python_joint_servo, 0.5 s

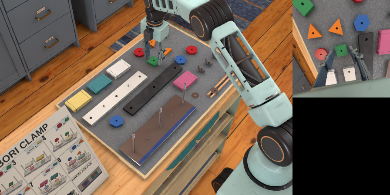R joints 15 60 -9 60 9 60 61, 641 -213 48, 0 0 -100, -100 -8 0, 55. Torso joints 310. Base. Camera 0 572 1064, 40 -47 -79, -75 -66 0
arm.servo_j([0.257, 1.052, -0.161, 1.055, 0.164, 1.048, 1.072])
arm.gripper.move(0.055)
torso.move(0.310)
base.move(0.000, 0.000, 0.000)

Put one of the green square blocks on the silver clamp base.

arm.servo_j([0.258, 1.072, -0.159, 1.057, 0.166, 1.025, 1.071])
